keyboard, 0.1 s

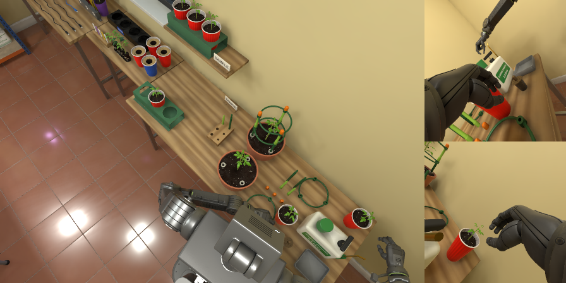R 713 1079 74, 14 86 49, 26 -51 82, 15, tips 13 25 104, 20 53 105, 5 53 105, -9 34 55, -18 33 50. L 288 1213 166, 50 85 -16, -81 52 27, 15, tips 13 -26 104, 20 -53 105, 5 -53 105, -8 -34 56, -18 -33 50. Base. Camera 2091, 2 90 44, 100 -3 0

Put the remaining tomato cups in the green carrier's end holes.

R> d7 f19 w8 i1 q4 L> d4 r10 w13
